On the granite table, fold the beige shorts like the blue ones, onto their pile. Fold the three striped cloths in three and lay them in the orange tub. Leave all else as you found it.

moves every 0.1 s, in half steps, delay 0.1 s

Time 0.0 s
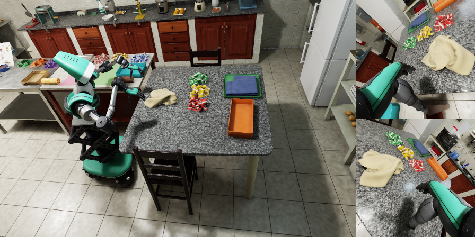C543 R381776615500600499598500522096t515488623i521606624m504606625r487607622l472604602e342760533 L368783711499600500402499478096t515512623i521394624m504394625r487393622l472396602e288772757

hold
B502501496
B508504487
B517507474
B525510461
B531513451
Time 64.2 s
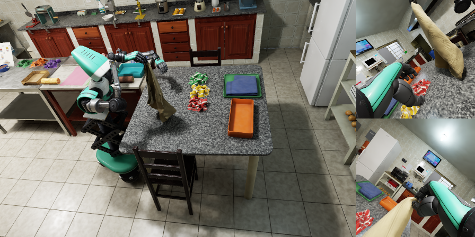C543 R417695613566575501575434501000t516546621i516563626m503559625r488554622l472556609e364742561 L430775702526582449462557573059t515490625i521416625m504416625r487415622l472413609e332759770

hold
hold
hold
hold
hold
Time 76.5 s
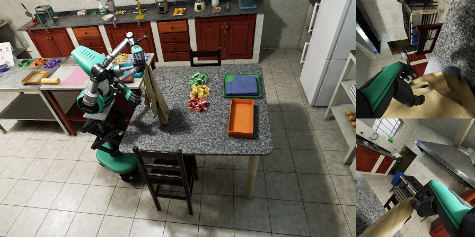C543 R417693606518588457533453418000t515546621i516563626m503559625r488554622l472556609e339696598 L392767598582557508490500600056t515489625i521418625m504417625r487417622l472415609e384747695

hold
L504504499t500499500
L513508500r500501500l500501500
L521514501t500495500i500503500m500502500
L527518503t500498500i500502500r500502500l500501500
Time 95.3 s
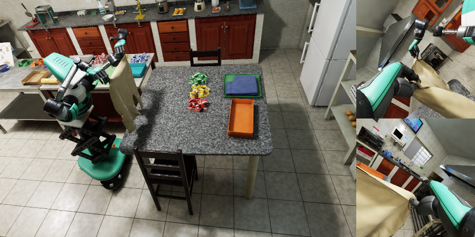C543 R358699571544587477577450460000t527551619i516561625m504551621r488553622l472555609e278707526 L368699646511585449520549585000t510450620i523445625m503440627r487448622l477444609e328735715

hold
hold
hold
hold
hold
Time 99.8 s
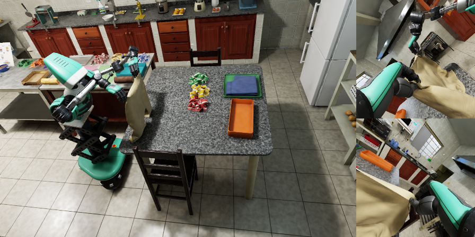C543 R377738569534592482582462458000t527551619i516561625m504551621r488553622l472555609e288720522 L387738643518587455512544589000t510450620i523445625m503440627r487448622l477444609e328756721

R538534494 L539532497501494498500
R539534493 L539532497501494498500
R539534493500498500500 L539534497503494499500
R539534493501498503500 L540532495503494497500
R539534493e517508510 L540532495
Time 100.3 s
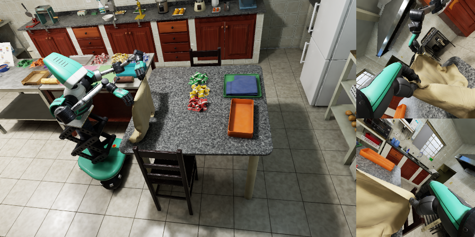C543 R387747568533593483583463458000t527551619i516561625m504551621r488553622l472555609e293724523 L397748642520588457510542590000t510450620i523445625m503440627r487448622l477444609e330757717

R539532491 L539532497501494498500
R539532491500500500500 L539532497501494498500
R541532493 L539530497503494499500
R539532493501500503500 L539532497503494499500
R532526492 L533524497
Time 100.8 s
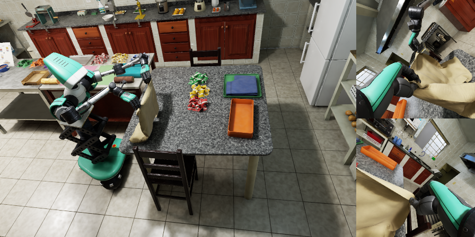C543 R397756567531594484584465459000t527551619i516561625m504551621r488553622l472555609e298727526 L407757640522589459507540591000t510450620i523445625m503440627r487448622l477444609e333759711

R524518494 L523518500501496498500
R512508496501500498500 L512508502
hold
hold
L499496502
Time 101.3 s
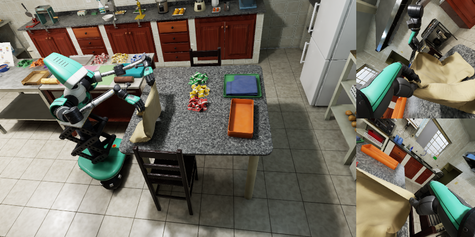C543 R402761566531594485585466459000t527551619i516561625m504551621r488553622l472555609e301729527 L412761640523589460506539592000t510450620i523445625m503440627r487448622l477444609e334759708

hold
hold
R497496497
R494496498 L497496503 B501500500
R492496499 L492496504 B503500500
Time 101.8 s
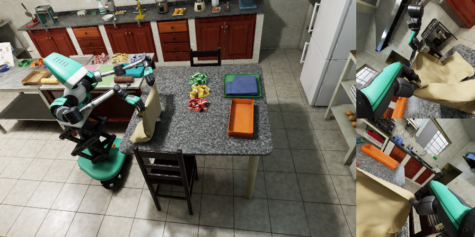C543 R402761566531594485585466459000t527551619i516561625m504551621r488553622l472555609e301729527 L412761640524589461506539592000t510450620i523445625m503440627r487448622l477444609e334759707

R492496499 L492496506 B505500500
R490498499 L492498506 B506500500
R487498500 L488498504 B506500500
R483496500 L483498505e489504526 B507500500
R478494501e489492494 L478496507 B509500500
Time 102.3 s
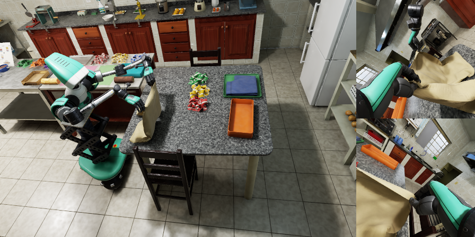C543 R402761566531594485585466459000t527551619i516561625m504551621r488553622l472555609e302729526 L412761640524589461506539592000t510450620i523445625m503440627r487448622l477444609e336760710

R478496501e487490493 L478496507 B511500499
R478498501 L478496507 B511500499
R477500500 L476498506 B512500500
R470498500 L472498507 B513500500
R468496501 L469496508 B514500500
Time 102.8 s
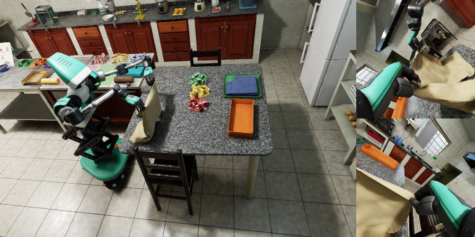C543 R402761566531594485585466459000t527551619i516561625m504551621r488553622l472555609e305728523 L412761640524589461506539592000t510450620i523445625m503440627r487448622l477444609e338761715

R470498502 L469498508 B515500499
R470498502 L468498508 B516500500
R467496503 L468498508 B516500499
R465496502 L465498509 B516500500
R463496504 L462496510 B517500499
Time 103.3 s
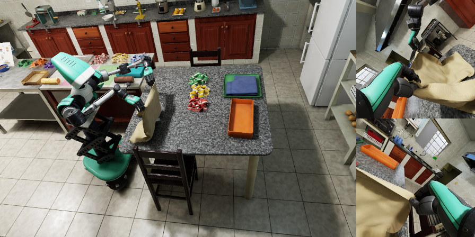C543 R402761566531594485584466459000t527551619i516561625m504551621r488553622l472555609e309728519 L412761640524589460506539592000t510450620i523445625m503440627r487448622l477444609e342764720

R463498504e483494490 L463494508498496499500 B518500500
R463498502499500502500e481494489 L465498509 B518500500
R463498502e483496490 L463500508500498500500 B518500500
R463498504e484498490 L461498509 B518500499
R463496504 L461494509 B517500499
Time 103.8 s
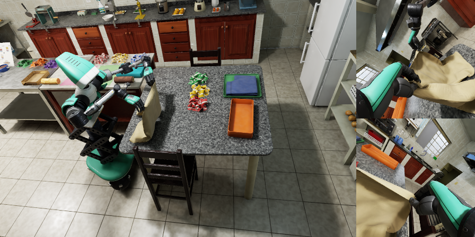C543 R402761566531594485585466459000t527551619i516561625m504551621r488553622l472555609e314727515 L412761640524589461506539592000t510450620i523445625m503440627r487448622l477444609e346765726

R461498503 L462498510 B517500500
R461496503 L463496508 B517500500
R463498502 L463498508 B518500500
R467500503 L466498507e474494527 B517500499
R467498503 L468498508 B516500499
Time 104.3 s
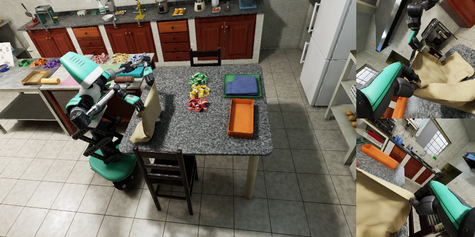C543 R401761566531594485585466459000t527551619i516561625m504551621r488553622l472555609e319728511 L412761640524589461506539592000t510450620i523445625m503440627r487448622l477444609e350766730

R465498502 L468496508 B515500499
R465496502500500500500 L465496509 B515500500
R470498502 L468496508 B515500500
R472498501 L472498507 B514500500
R474498501e487494495 L475498506 B512500500
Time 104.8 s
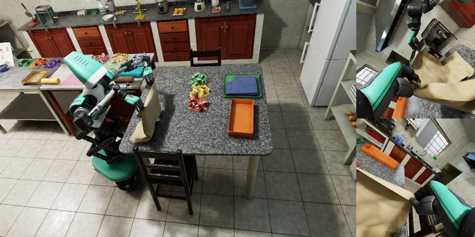C543 R401761566531594485585466459000t527551619i516561625m504551621r488553622l472555609e324728508 L411761640524589461506539592000t510450620i523445625m503440627r487448622l477444609e353765734

R474496501 L475498506 B511500500
R476496502 L474496508 B510500499
R478498501 L479498505 B510500499
R484500498 L485498505 B508500500
R485498499 L486498504 B507500500
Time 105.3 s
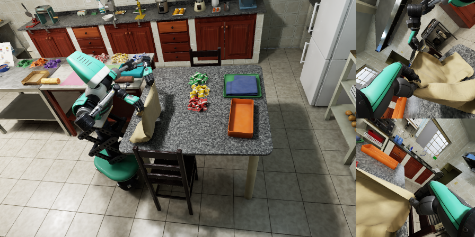C543 R401761566531594485585466459000t527551619i516561625m504551621r488553622l472555609e327727506 L411761640524589460506539592000t510450620i523445625m503440627r487448622l477444609e354764736

R487498500 L486498504 B506500500
R487496500 L488496504 B505500500
R492498499 L492498504 B503500500
R494498498 L494498504
hold
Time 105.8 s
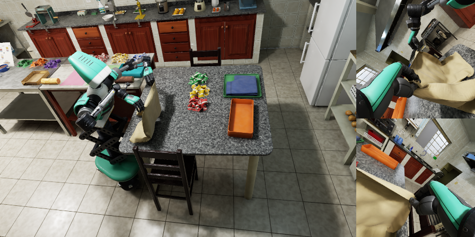C543 R401761566531594485585466459000t527551619i516561625m504551621r488553622l472555609e329728506 L412761640524589460506539592000t510450620i523445625m503440627r487448622l477444609e355764737

hold
hold
hold
R500498500500500500500 L500500500500500500500
hold
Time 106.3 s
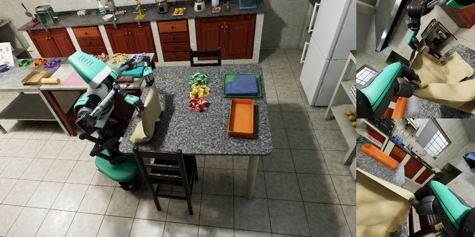C543 R401761566531594485585466459000t527551619i516561625m504551621r488553622l472555609e329728505 L411761640524589460506539592000t510450620i523445625m503440627r487448622l477444609e355763738

hold
hold
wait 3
R501500498
R508504496 L506504500500498500500
R517512495 L518510498
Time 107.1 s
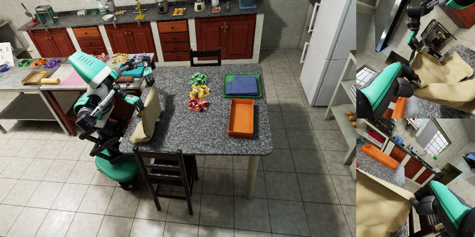C543 R401761566531594486585466459000t527551619i516561625m504551621r488553622l472555609e329728505 L411761640523589460507539592000t510450620i523445625m503440627r487448622l477444609e355764737

R528520493501500503500 L529520496502498501500
R537526492 L536526494
R541528491501500503500 L541528491503496499500
R541530491501502503500 L541528491
R541530491501502503500 L541530493
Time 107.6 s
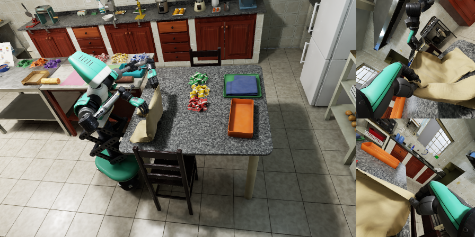C543 R410767565529595486586468459000t527551619i516561625m504551621r488553622l472555609e332730506 L420767638524590462505537593000t510450620i523445625m503440627r487448622l477444609e360766734

R539530491501500503500e516506508 L539530493502496501500
R541530493501500503500e515504505 L539530493
R539532491501500503500e518508509 L539530493503496499500
R539532491501500503500e519512507 L539530493
R539532491501500503500e519514507 L539532493
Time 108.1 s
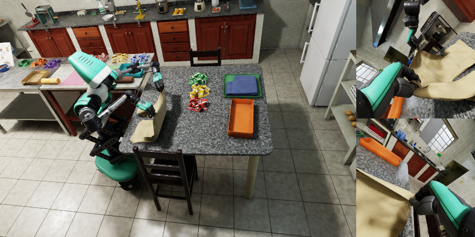C543 R420775563526596487586471459000t527551619i516561625m504551621r488553622l472555609e337732508 L430776636524590464504536593000t510450620i523445625m503440627r487448622l477444609e365769729

R539532493501500503500e518508509 L539532493503496499500
R539534493501500503500 L539534493
R539532493502500501500 L539530493
R537534492504500501500 L537534492502498501500
R537534492501500503500 L535534491502496501500
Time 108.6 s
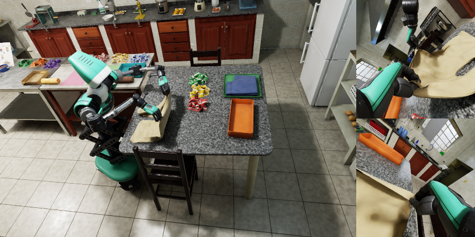C543 R430784561523597489587474458000t527551619i516561625m504551621r488553622l472555609e342735510 L440784634524591466503534594000t510450620i523445625m503440627r487448622l477445609e369773723

R537534492501502503500 L536534494503496499500
R537534492501500503500 L536534494503496499500e514504479
R537536492502500505500 L536534494502496501500e517502476
R538534490502500505500 L537532492504496501500
R537534492502500505500 L535534491
